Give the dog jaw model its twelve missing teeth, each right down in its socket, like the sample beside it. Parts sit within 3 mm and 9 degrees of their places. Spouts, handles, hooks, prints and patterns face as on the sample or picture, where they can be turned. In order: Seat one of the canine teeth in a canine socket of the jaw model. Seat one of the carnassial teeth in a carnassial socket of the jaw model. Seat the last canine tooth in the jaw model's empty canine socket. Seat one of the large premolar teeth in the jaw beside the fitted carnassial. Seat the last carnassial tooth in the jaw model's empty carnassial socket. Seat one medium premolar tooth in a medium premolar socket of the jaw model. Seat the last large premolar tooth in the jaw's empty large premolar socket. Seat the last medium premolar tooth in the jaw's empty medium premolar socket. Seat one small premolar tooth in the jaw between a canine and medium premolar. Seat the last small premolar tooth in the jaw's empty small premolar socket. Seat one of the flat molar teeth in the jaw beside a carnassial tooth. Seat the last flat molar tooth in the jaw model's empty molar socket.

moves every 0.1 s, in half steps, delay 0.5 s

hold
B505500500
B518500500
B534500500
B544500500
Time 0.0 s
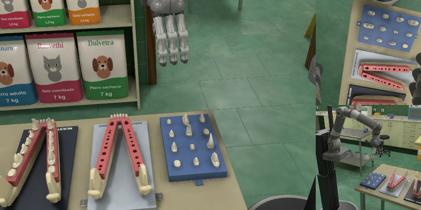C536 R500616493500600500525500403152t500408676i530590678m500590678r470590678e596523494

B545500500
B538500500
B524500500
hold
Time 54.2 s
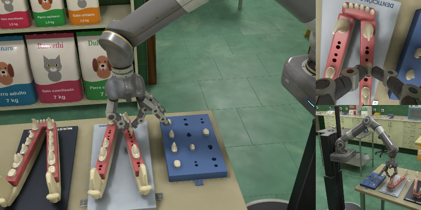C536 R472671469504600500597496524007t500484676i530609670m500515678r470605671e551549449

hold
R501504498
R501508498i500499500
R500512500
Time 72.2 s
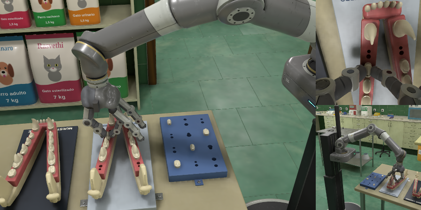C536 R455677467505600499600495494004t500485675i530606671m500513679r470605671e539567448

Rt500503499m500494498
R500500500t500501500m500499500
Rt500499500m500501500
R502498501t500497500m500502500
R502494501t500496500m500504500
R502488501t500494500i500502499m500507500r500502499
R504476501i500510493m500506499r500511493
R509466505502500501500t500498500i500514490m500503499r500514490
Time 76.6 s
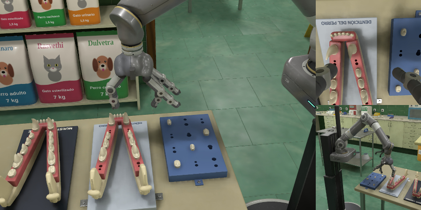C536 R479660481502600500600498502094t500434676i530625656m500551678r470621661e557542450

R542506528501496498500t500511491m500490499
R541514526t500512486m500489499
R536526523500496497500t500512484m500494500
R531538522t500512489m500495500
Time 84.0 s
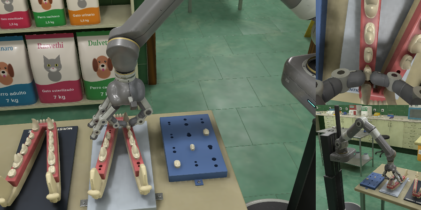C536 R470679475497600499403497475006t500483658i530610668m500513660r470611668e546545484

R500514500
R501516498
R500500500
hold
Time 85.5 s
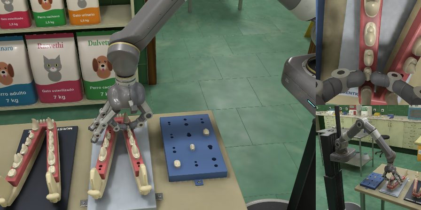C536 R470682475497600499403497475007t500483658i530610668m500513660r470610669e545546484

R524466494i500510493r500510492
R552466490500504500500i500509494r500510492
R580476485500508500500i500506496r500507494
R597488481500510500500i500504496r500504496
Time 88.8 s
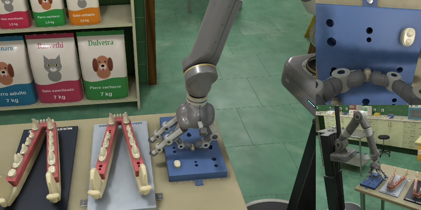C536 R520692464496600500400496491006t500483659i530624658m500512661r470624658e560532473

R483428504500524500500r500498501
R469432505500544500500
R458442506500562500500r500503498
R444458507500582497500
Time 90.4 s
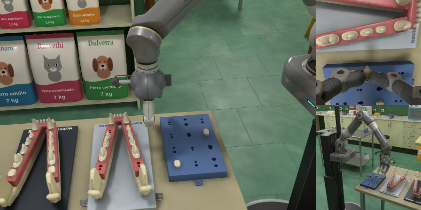C536 R486667470501600503510497599006t500483658i530611667m500512660r470615665e561534460

R448518510502576501500
R462528507502556501500
R475532504500538503500
R486526504500520503500
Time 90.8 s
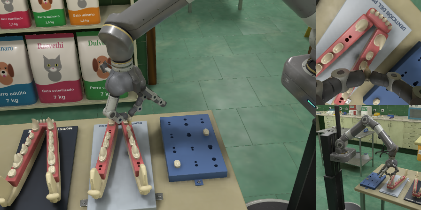C536 R469667472503600502581496559006t500483658i530611667m500512660r470615665e550547454

R496516502
R500506500499500502500
hold
R502500501500500500500
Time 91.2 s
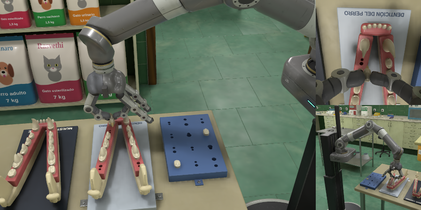C536 R458671474504600500600496503006t500483658i530611667m500512660r470615665e542560450

hold
hold
R500502500502500501500
R500506500503500503500
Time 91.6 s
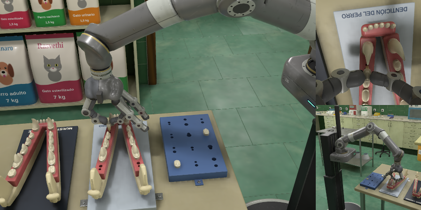C536 R456675474503600500600497493006t500483658i530611667m500512660r470615665e540563450

R500508500
R500510500
R500512500
R500512500
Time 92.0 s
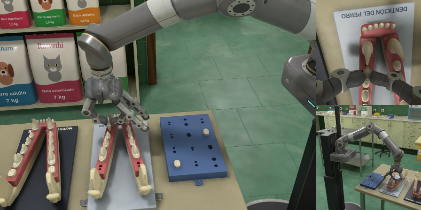C536 R456675474502600500600498493006t500483658i530611667m500512660r470615665e540563450

R500512500498500499500
R500512500498500496500
R500514500501500493500
R499514502499500492500
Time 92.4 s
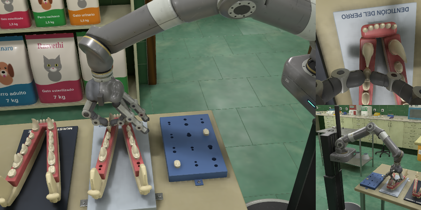C536 R456677475501600501600499493006t500483658i530611667m500512660r470615665e540564449

R500516503499500492500
R502518501500500494500
R502518501
R500498500
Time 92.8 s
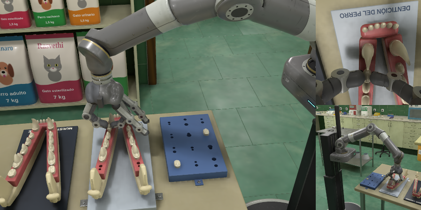C536 R456679474503600500600497493007t500483658i530611667m500512660r470615665e539566450

hold
hold
R502500501
hold
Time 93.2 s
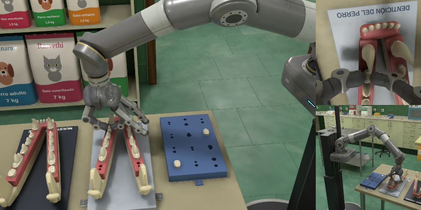C536 R456681474508600500599492493007t500483657i530611667m500513660r470615665e536569451

hold
Rt500503499m500496498
R504502501500500497500i500497502m500495498r500499500
R504504501i500494504r500498501
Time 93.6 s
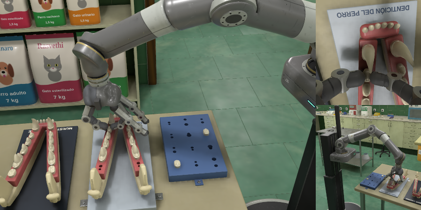C536 R456681474508600500599492493007t500483658i530611667m500512660r470615665e536570451

R502508501t500503498i500494504r500498501
R497510500501500498500i500493504r500501500
R497512500i500495503
R500512500i500496502r500503498
R503512500r500500499
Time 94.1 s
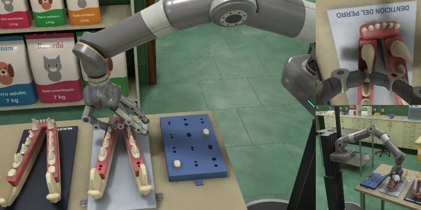C536 R456681474509600500599491494007t500482658i530610668m500512660r470614666e536570451

R503514500i500498501r500498501
R502516501
R502520501r500495503
R502522501
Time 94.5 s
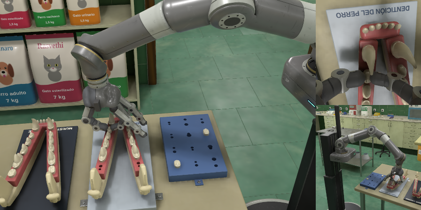C536 R456682474510600501599490494007t500483657i530603672m500513660r470610669e535571451

R503524500
R503524500m500494499r500496502
hold
hold
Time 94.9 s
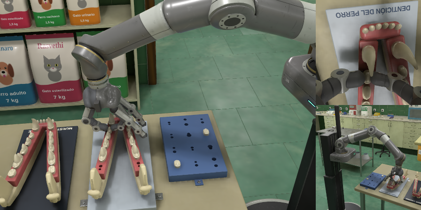C536 R456682474509600501599491494007t500483657i530600673m500513659r470609669e535571451

R502512501t500502500m500497500
R502502501t500500501m500499500r500502499
R502500501t500498500m500501500
R503500500t500497500m500503500
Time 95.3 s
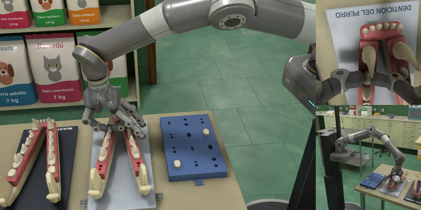C536 R456683474509600501599491494008t500482656i530600674m500513658r470603672e535572451

R502494501t500495500m500504500
R500484500t500494501i500507496m500507501r500506496
R500468500i500515491r500513491
R501456498t500498501i500519488m500505501r500516489
R507456501t500499501i500516489m500503501r500513490
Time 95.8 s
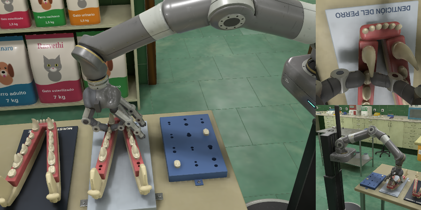C536 R456683474509600501599491494008t500482656i530600674m500513658r470603672e535571451

R519460503500498500500i500511492r500509493
R550474507500496500500i500506495
R584486510499496502500i500503497r500504497
R609496513499494502500i500502498
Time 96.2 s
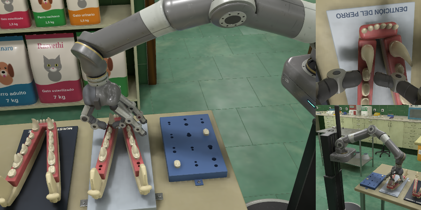C536 R456679475510600501599490494019t500477657i530606671m500519659r470609669e536569451

R622500516500492500500i500503497
R631510517500492500500i500505496
R641520518500492500500
R647532517500492500500i500503497
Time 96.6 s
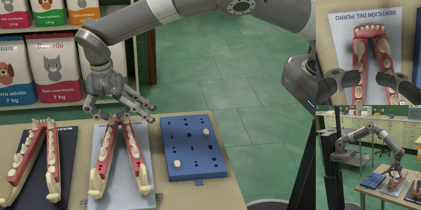C536 R461671475509600501599491495023t500476658i530623659m500522660r470623658e542561450

R646544519500492500500e548452521
R639556518500492500500e530466526
R626560517500492500500e512480526
R593554512e494496522
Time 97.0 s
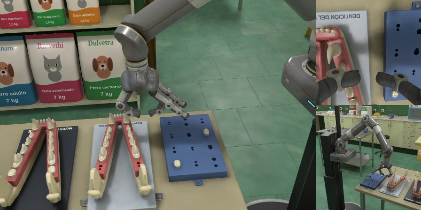C536 R487671478507600500600493500023t500476658i530622659m500522660r470625657e556544447

R557544508501498498500e483506517
R527532502
R507520501
R502510501
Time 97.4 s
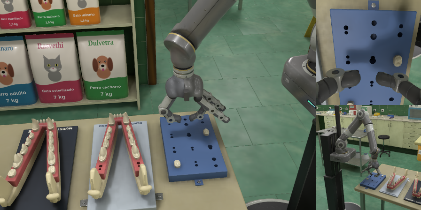C536 R519681481505600500600495507023t500476658i530625656m500522660r470625657e567533452

hold
hold
R498502496t500502500m500499500
R498506496t500505500m500496500
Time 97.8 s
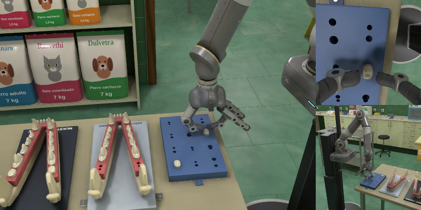C536 R534691483505600501599495509023t500476658i530625656m500522660r470625657e565533456

hold
R498500499t500504500m500496500
R500494500t500503500m500496500
R500486500t500503500m500496500
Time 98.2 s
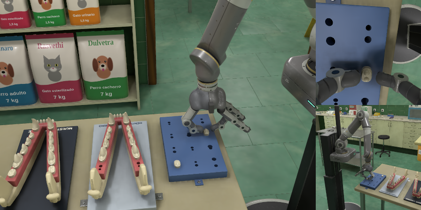C536 R534692483505600501599495509023t500476658i530625656m500522660r470625657e564534456

R500472500t500503500m500496500
R497460497t500504500m500496501
R482448481500498500500t500504500m500496501
R461440466500496500500t500504500m500495500
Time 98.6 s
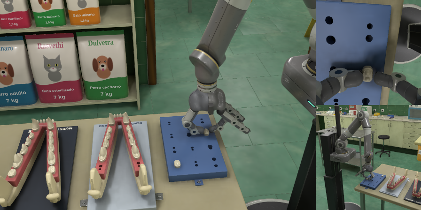C536 R534692482505600501599495509015t500480658i530625656m500518660r470625657e563534456

R434442442500494500500t500504500m500495500
R411450422500492500500t500504500m500495500
R401466413500492500500t500504500
R396478409500492500500t500500499i500499501m500499499
